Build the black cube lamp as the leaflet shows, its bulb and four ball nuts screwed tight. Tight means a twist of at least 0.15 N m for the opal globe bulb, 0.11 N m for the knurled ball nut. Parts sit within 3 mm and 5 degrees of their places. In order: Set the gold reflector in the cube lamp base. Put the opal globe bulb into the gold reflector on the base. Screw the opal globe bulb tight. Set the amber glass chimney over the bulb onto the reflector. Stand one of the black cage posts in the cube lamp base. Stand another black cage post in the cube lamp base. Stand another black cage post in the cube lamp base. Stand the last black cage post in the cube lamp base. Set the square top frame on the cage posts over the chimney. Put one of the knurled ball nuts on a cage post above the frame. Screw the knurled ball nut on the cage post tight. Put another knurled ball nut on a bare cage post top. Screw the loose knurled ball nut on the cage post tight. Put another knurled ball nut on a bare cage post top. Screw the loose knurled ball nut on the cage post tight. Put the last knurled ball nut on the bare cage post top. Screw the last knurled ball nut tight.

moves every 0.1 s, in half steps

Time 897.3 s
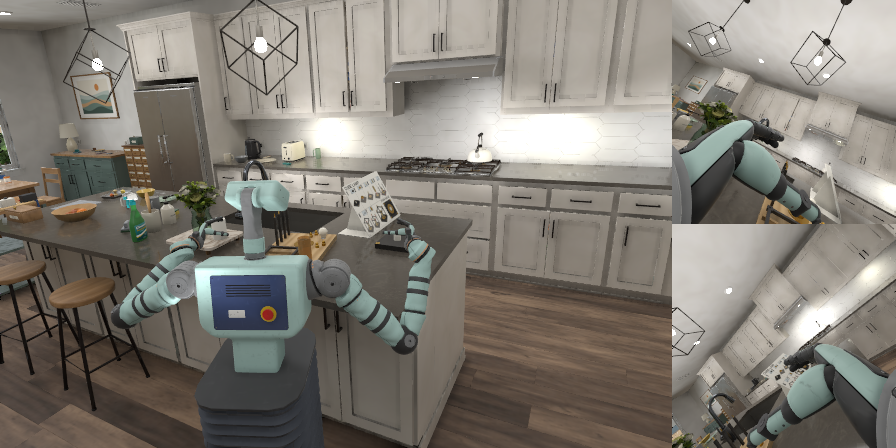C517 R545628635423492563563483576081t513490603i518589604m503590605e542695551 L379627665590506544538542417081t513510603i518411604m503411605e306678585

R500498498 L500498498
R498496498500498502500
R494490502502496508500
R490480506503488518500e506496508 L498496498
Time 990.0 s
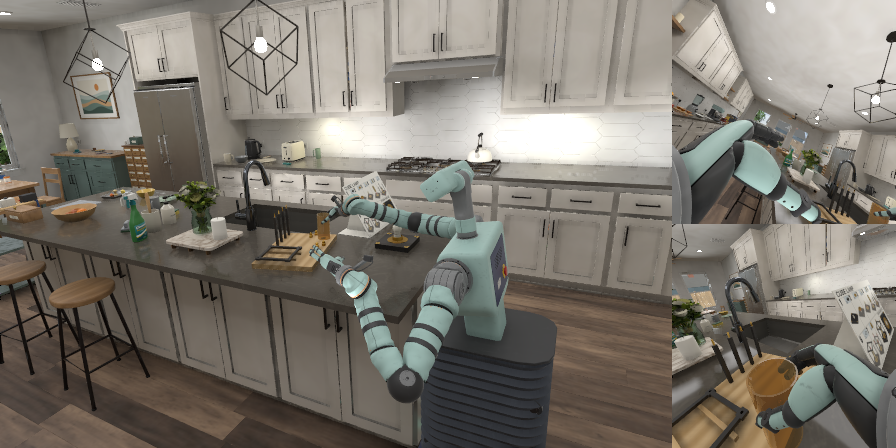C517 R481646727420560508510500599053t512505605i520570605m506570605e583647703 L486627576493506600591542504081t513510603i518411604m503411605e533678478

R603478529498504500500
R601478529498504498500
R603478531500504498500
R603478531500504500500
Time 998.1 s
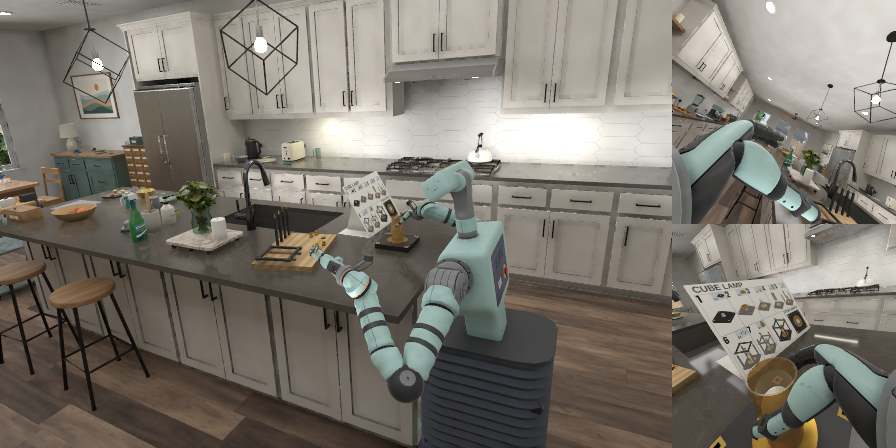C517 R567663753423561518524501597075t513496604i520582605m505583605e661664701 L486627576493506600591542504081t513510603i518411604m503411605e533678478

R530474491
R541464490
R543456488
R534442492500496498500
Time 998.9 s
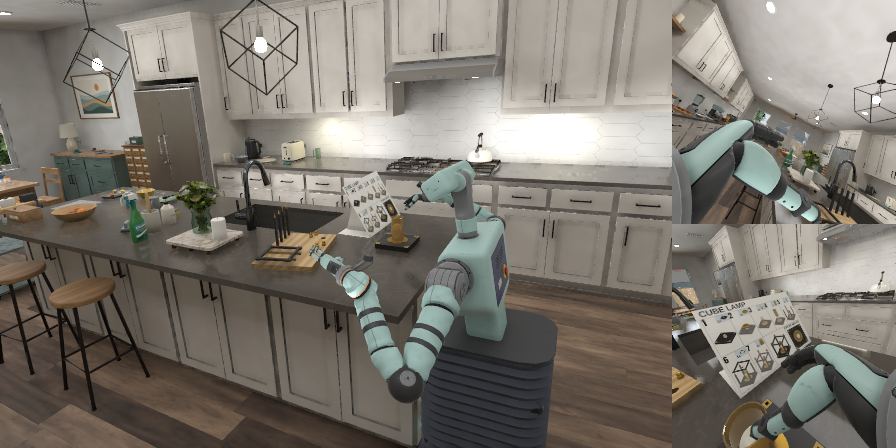C517 R578644760423563509512501599075t513496604i520582605m505583605e665656702 L486627576493506600591542504081t513510603i518411604m503411605e533678478

R508490598502486498500
R508496596502488498500
R508498586502488498500
R507498570502490500500
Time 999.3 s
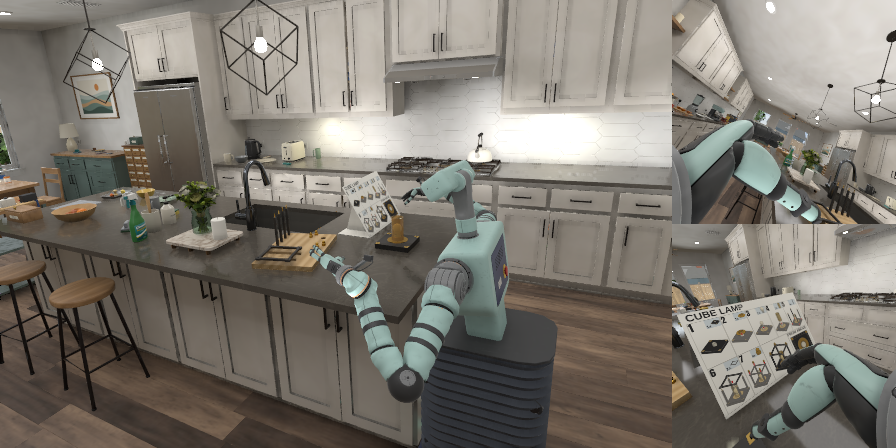C517 R579644780423564500501501600075t513496604i520582605m505583605e657651707 L486627576493506600591542504081t513510603i518411604m503411605e533678478

R506496552502494500500
R505496528
hold
hold
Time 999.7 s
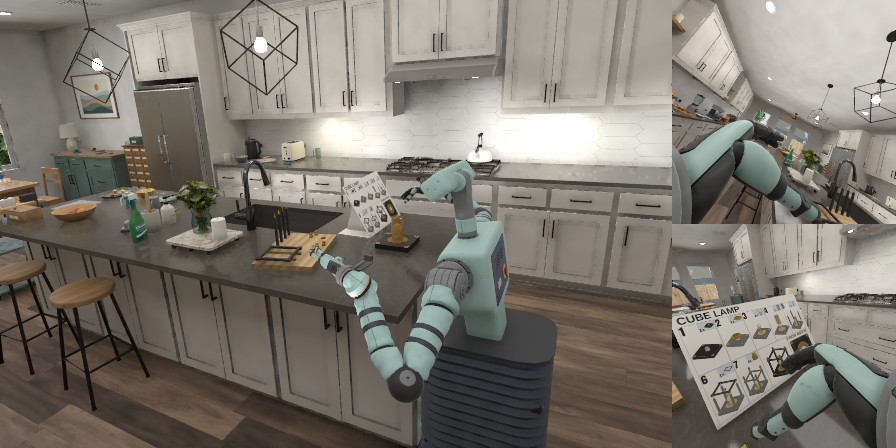C517 R579644786423564499499501600075t513496604i520582605m505583605e653649709 L486627576493506600591542504081t513510603i518411604m503411605e533678478

hold
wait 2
R500498498
R500498496
hold
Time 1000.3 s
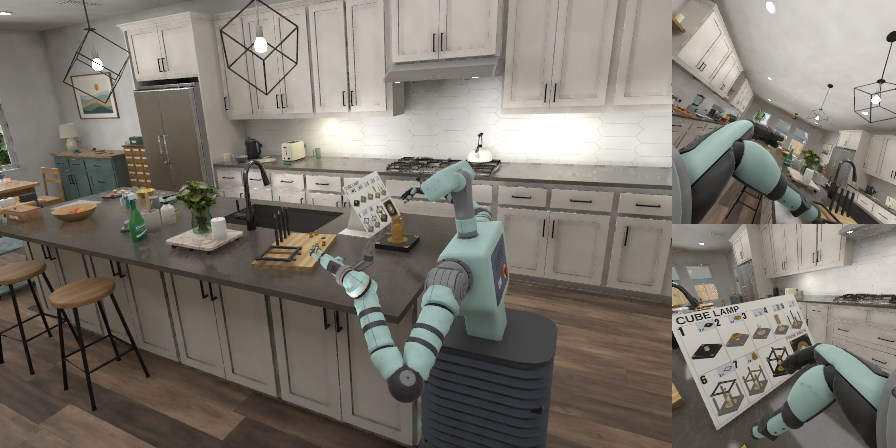C517 R579644786423564499500500600075t513496604i520582605m505583605e653649709 L486627576493506600591542504081t513510603i518411604m503411605e533678478

hold
R500496498
R500494498 L502496498
R502482496e502484500 L502484496e500502510
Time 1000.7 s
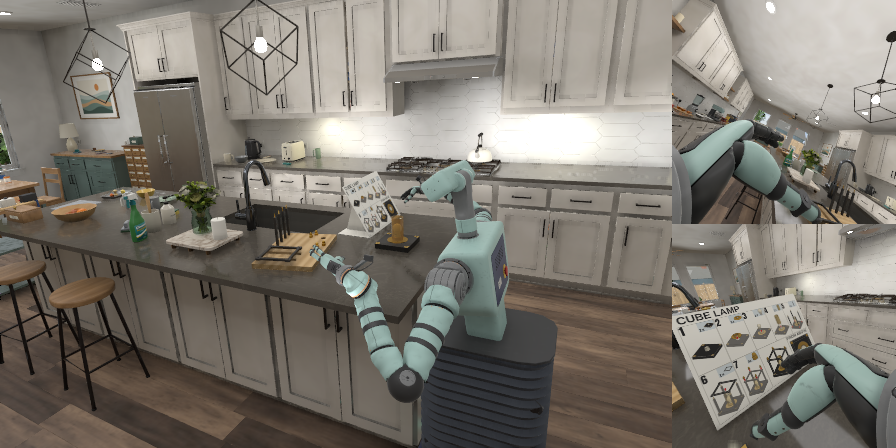C517 R579644786423564499500501600075t513496604i520582605m505583605e653649709 L486627576493506600591542504081t513510603i518411604m503411605e533678478

R504464496e508462496 L504466494e501494518
R506450496502500502500e508444496 L504454494500500502500e503482518
R504450496e506442496 L504452496e503474518
R502460496500500500500e502446498 L502460498e505474516
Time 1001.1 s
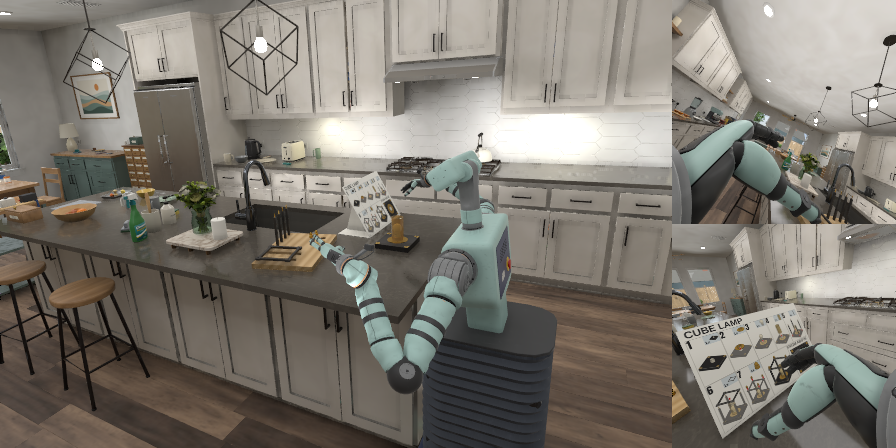C517 R580634785423564500500500600075t513496604i520582605m505583605e655639708 L487617576493506600590543504081t513510603i518411604m503411605e533674482

R498476498e500460498 L496476500500500498500e507484514
R496492500500500498500e498480500 L496494500e504498510
R498500500e498494502 L498502500
hold
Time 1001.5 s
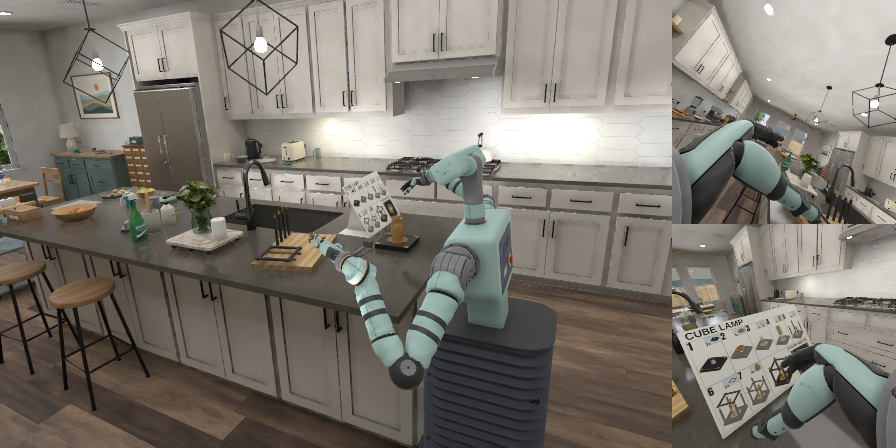C517 R579633786424564499499500600075t513496604i520582605m505583605e655633708 L486616576493506600591542504081t513510603i518411604m503411605e534673484

hold
hold
B500501500
B500507499
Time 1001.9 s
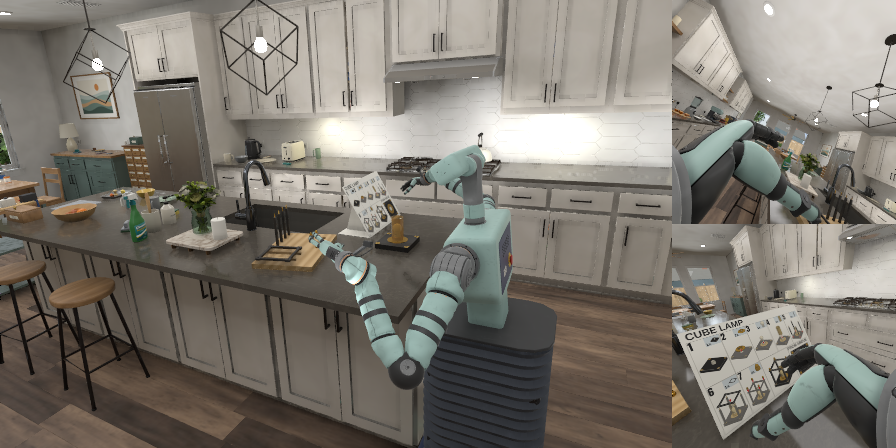C517 R579633786423564500500500600075t513496604i520582605m505583605e655633708 L486616576493506600591542504081t513510603i518411604m503411605e534673483

B499516498
L496498490 B499526496
B499536495
B499545494
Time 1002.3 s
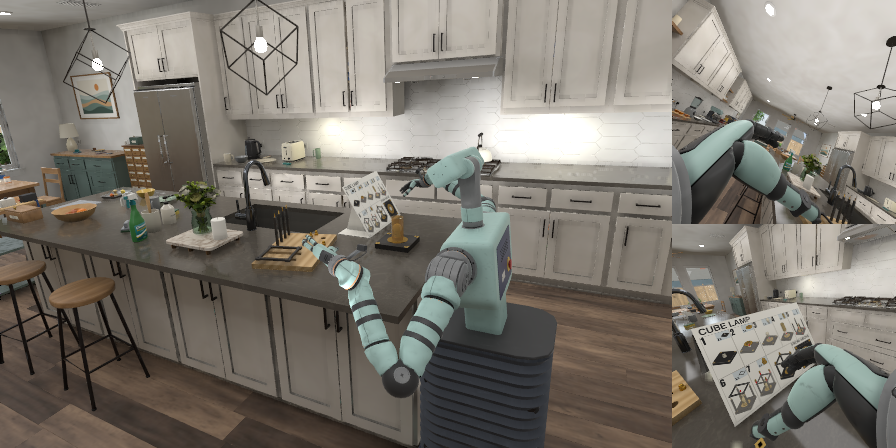C517 R576633775423564500501500600075t513496604i520582605m505583605e652633697 L480616566494506600591542503081t513510603i518411604m503411605e528672474

B499552492
B499558491
B498562491
B498565491
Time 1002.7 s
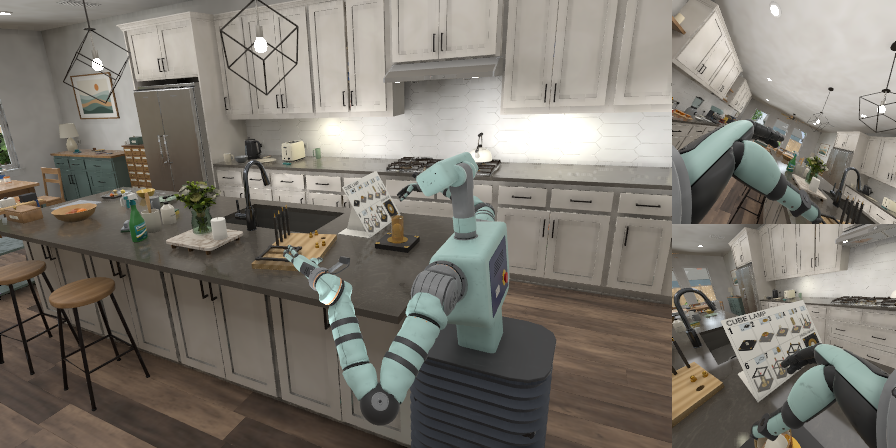C517 R569633752424564503503500600075t513496604i520582605m505583605e643633674 L468616547497506600591542500081t513510603i518411604m503411605e514673455

B499568490
B499568490
B498566491
B498562491
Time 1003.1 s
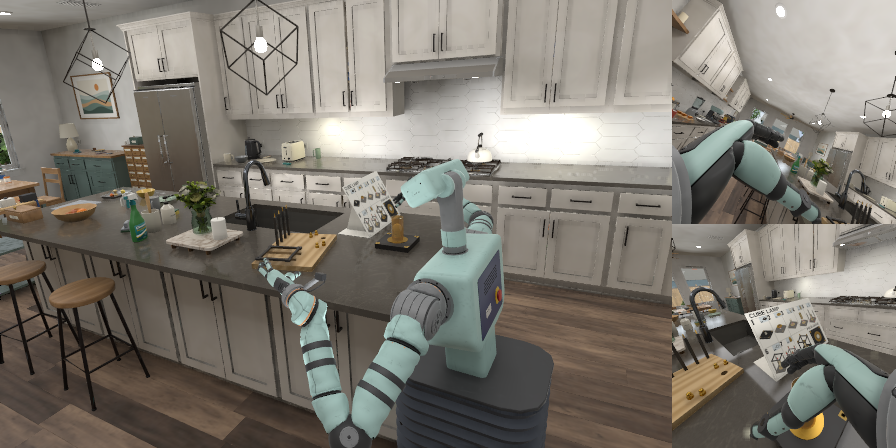C517 R560633727424564505506500600075t513496604i520582605m505583605e632633647 L453616524500506600591542498081t513510603i518411604m503411605e497673432

B499557491
B499551493
B499544494
B499535495
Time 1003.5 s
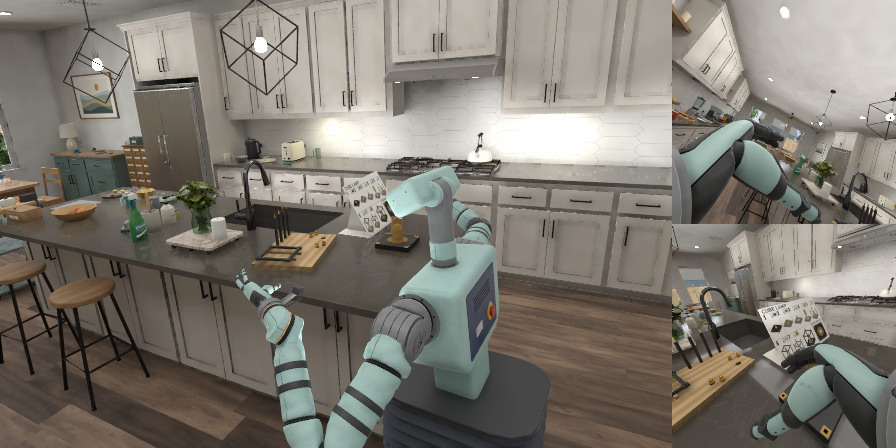C517 R554632709424564507509500600075t513496604i520582605m505583605e623633627 L442616508502506600591542496081t513510603i518411604m503411605e483673414

B499526496
B500516498
hold
B503501499
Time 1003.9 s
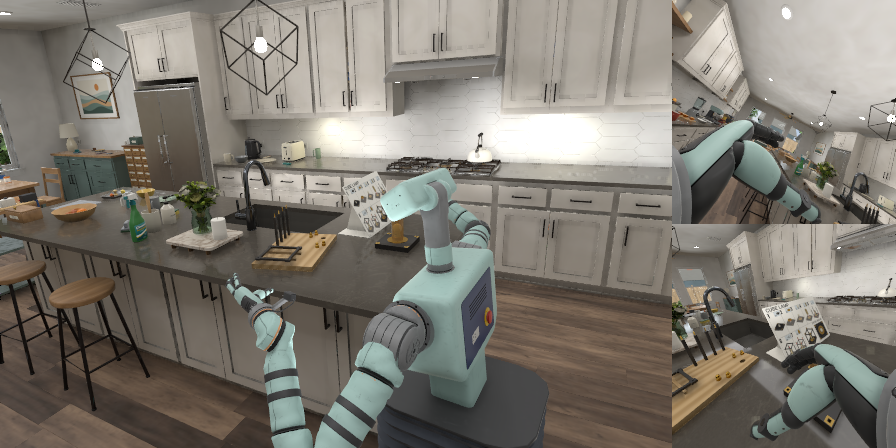C517 R552632704424564507509500600075t513496604i520582605m505583605e620633620 L439616504503506600591542495081t513510603i518411604m503411605e478673408

B509502498
B516503498
B521505497
B527506496
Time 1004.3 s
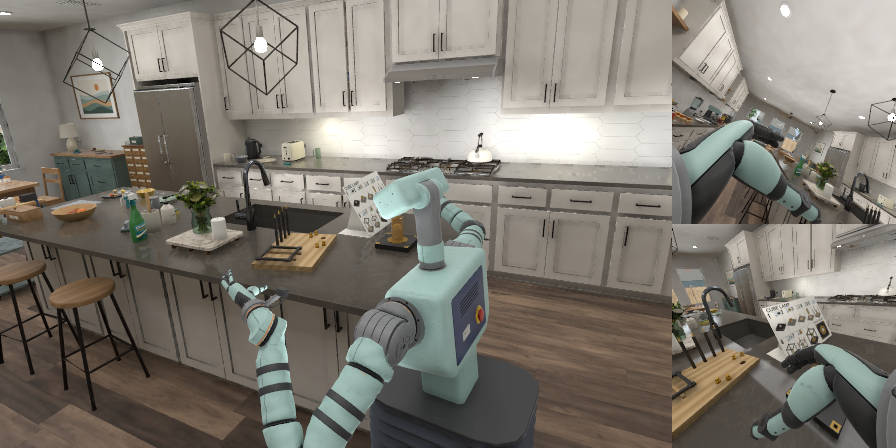C517 R547633707424564508510500599075t513496604i520582605m505583605e615633622 L433616509504506600591542494081t513510603i518411604m503411605e472673411

B533508495
B538509495
B543510494
B548511493
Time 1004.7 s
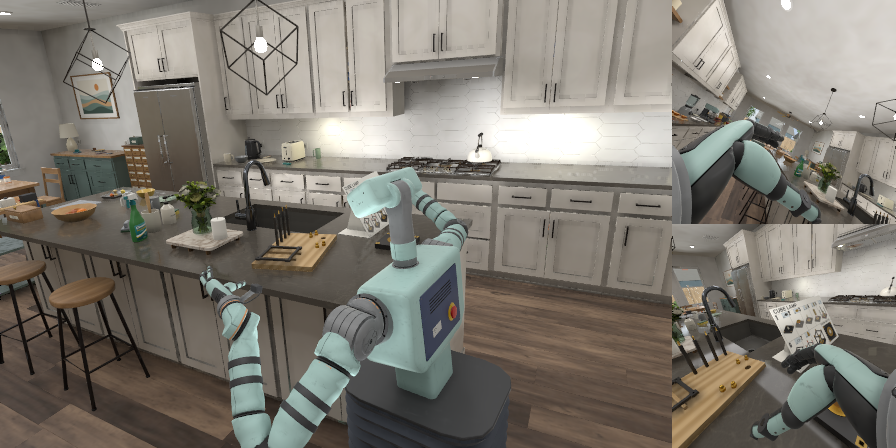C517 R534633714424564509512500599075t513496604i520582605m505583605e601633627 L416616518505506600590542493081t513510603i518411604m503411605e455673419

B553512493
B557513492
B560514491
B563514491
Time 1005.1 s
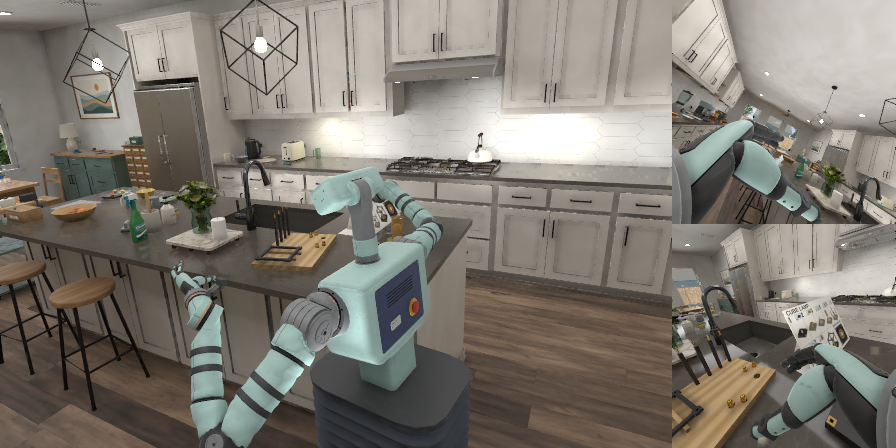C517 R515633724424564511514500599075t513496604i520582605m505583605e581633635 L392616531508506600590542490081t513510603i518411604m503411605e429673431

B566515491
B567516490
B569516490
B570516490
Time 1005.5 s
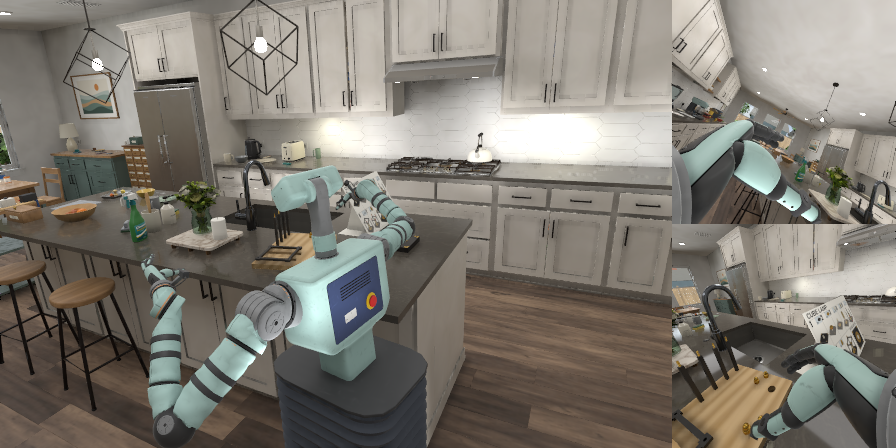C517 R493633737425564513517500599075t513496604i520582605m505583605e557633646 L365616547511506599590542488081t513510603i518411604m503411605e399673446

B571516490
B571516490
B570516490
B569516490
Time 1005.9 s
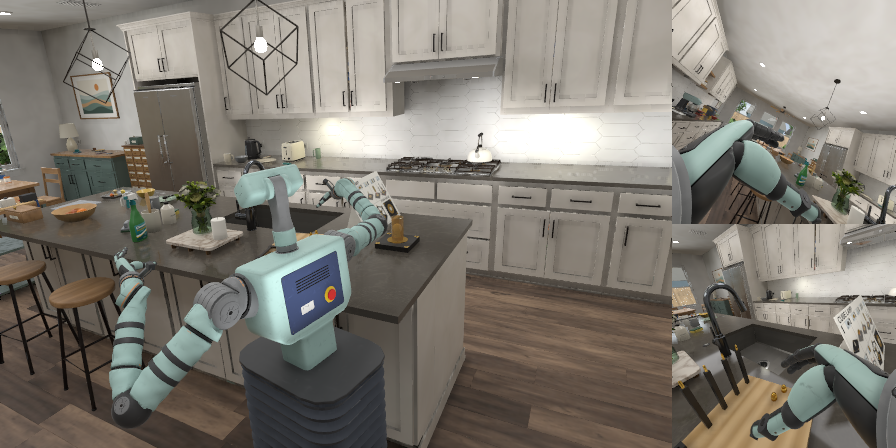C517 R471633751425564515520500598075t513496604i520582605m505583605e532633657 L337616565514506599590542485081t513510603i518411604m503411605e368673462

B567516491
B565515491
B563514491
B559514492
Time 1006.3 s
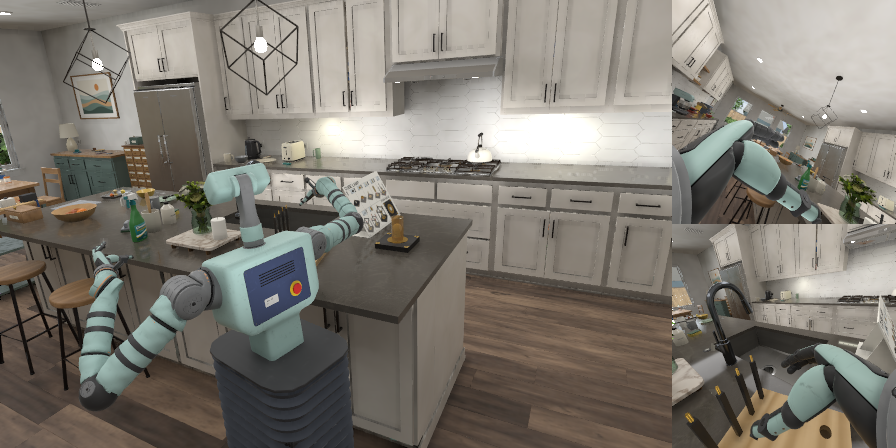C517 R451633764426564517523500597075t513496604i520582605m505583605e509633669 L312616582517506598589542482081t513510603i518411604m503411605e340673479

B556513492
B552512492
B547511493
B542510494
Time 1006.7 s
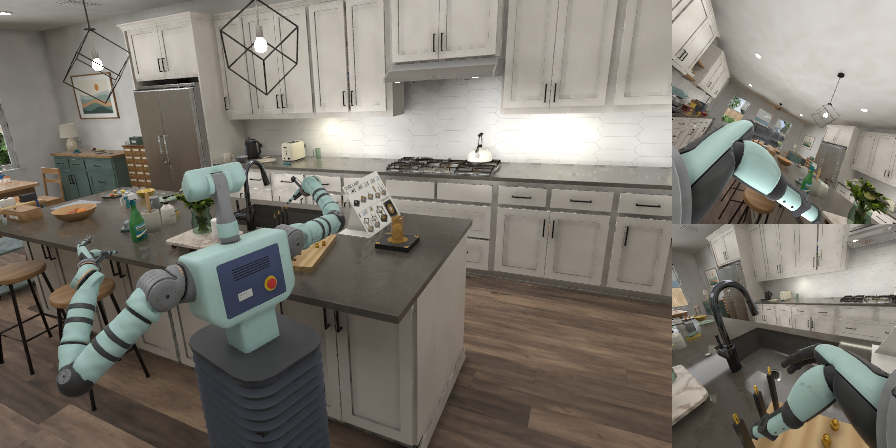C517 R436633775426564519525500597075t513496604i520582605m505583605e491633678 L292616596519506598589542480081t513510603i518411604m503411605e318673492

B537509495
B531507496
B526506496
B520505497
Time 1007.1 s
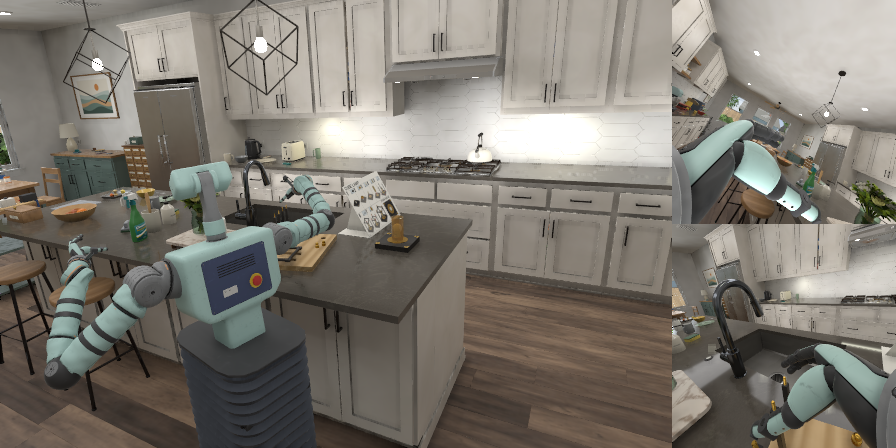C517 R427633781426564520526500596075t513496604i520582605m505583605e480633685 L281616604520506598588542479081t513510603i518411604m503411605e304673501

B514503498
B508502499
hold
hold
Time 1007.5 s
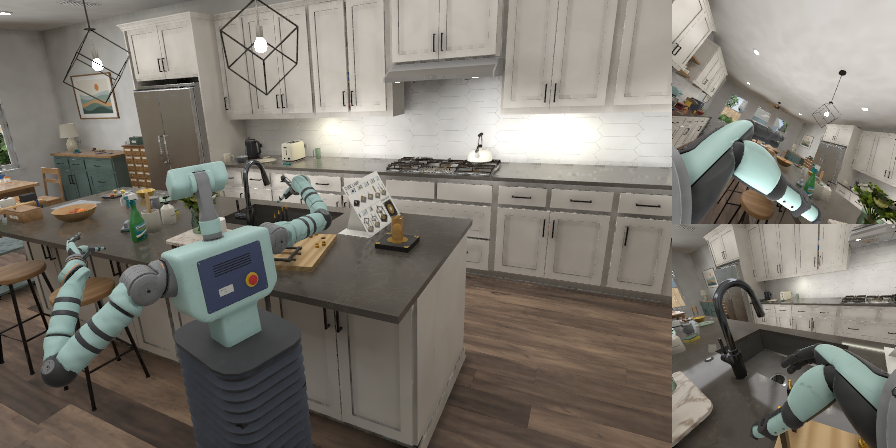C517 R425633782426564520527500596075t513496604i520582605m505583605e477633686 L279616606520506598588542479081t513510603i518411604m503411605e300673503

hold
hold
hold
hold
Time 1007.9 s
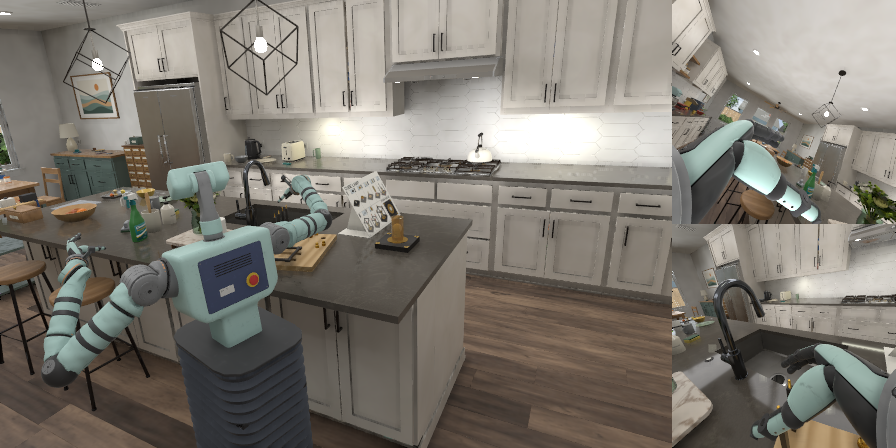C517 R425633782426564520527500596075t513496604i520582605m505583605e477633687 L279616606520506598588542479081t513510603i518411604m503411605e300673504

hold
hold
hold
Ri500501500m500497500
